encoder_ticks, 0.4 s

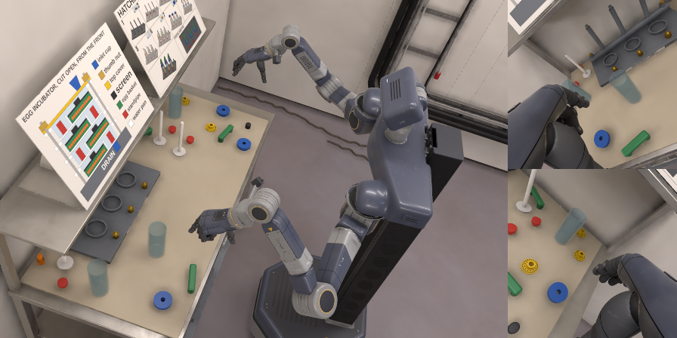R joints 61 72 -42 90 58 -98 7, 520 -394 1075, 0 0 -100, 100 0 0, 96, tips 15 -12 123, 21 106 124, 4 101 125, -13 104 122, -28 104 103. L joints 69 83 -47 95 72 -98 16, 485 378 1122, 0 0 -100, -100 0 0, 72, tips 15 12 123, 15 -106 124, 7 -44 75, -10 -40 67, -21 -39 60. Torso joints 555. Base. Camera 424 1189 2344, 0 -67 -75, -97 -19 17
2746,2865,1565,3072,2709,934,2128,96,15,-12,123,21,106,124,4,101,125,-13,104,122,-28,104,103,2828,2987,1516,3131,2864,931,2227,72,15,12,123,15,-106,124,7,-44,75,-10,-40,67,-21,-39,60,555,0,0,2048

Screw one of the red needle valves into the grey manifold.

2746,2865,1565,3072,2709,935,2128,71,15,-12,123,16,106,124,6,44,79,-10,40,69,-21,38,64,2828,2987,1516,3131,2864,931,2227,72,15,12,123,16,-106,124,7,-44,75,-10,-41,66,-22,-38,60,554,0,0,2048
